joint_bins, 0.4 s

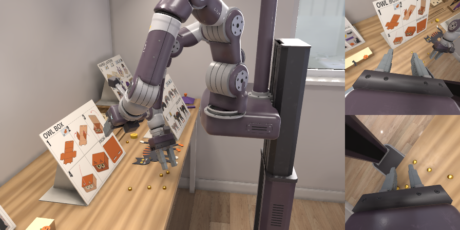R joints -29 42 56 74 61 34 14, 268 52 876, -37 35 -86, 68 73 0, 33. L joints 53 11 34 110 -117 -56 -148, 371 327 1133, 53 -52 -67, -69 -72 1, 50. Torso joints 846. Base. Camera 52 1136 1478, 17 -93 -33, -98 -18 0

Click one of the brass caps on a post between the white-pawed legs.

137 118 156 121 190 134 109 90 128 128 128 128 128 128 128 135 128 128 128 128
